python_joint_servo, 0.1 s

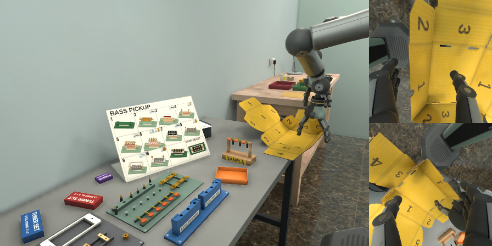R joints 88 27 -104 115 -70 1 38, 387 -56 182, -15 12 -98, -74 65 20, 122, tips 0 -71 145, 23 69 147, 0 69 146, -23 69 147. L joints 78 18 -117 111 -64 -26 -3, 372 60 62, 7 -1 -100, 100 -7 7, 109, tips 0 53 152, 23 -74 147, 0 -74 147, -23 -74 147. Torso joints 860. Base. Camera 179 1351 516, 56 -77 -31, -81 -58 -4
right.servo_j([1.540, 0.472, -1.821, 2.010, -1.225, 0.018, 0.669])
right.gripper.move(0.122)
right.move_thumb(0.000, -0.071, 0.145)
right.move_index(0.023, 0.069, 0.147)
right.move_middle(0.000, 0.069, 0.146)
right.move_ring(-0.023, 0.069, 0.147)
left.servo_j([1.366, 0.312, -2.045, 1.943, -1.120, -0.446, -0.046])
left.gripper.move(0.109)
left.move_thumb(0.000, 0.053, 0.152)
left.move_index(0.023, -0.074, 0.147)
left.move_middle(0.000, -0.074, 0.147)
left.move_ring(-0.023, -0.074, 0.147)
torso.move(0.860)
base.move(0.000, 0.000, 0.000)

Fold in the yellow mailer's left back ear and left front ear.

right.servo_j([1.578, 0.332, -1.926, 1.947, -1.220, 0.034, 0.431])
right.move_thumb(0.000, -0.070, 0.145)
right.move_middle(0.000, 0.069, 0.147)
left.servo_j([1.471, 0.467, -2.024, 2.040, -1.070, -0.321, -0.134])
left.gripper.move(0.126)
left.move_thumb(0.000, 0.074, 0.146)
left.move_middle(0.000, -0.073, 0.147)
left.move_ring(-0.023, -0.073, 0.147)
